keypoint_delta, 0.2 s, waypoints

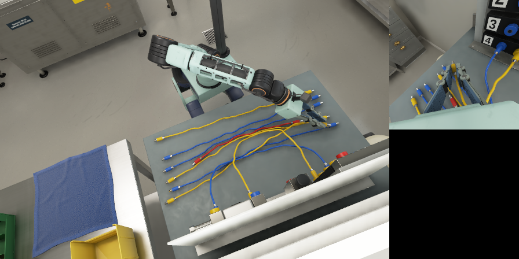R 296 831 405, 73 64 -23, -31 0 -95, 13. Camera 934, -17 88 44, 98 19 0

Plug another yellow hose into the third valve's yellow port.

R487489518489500459491500487
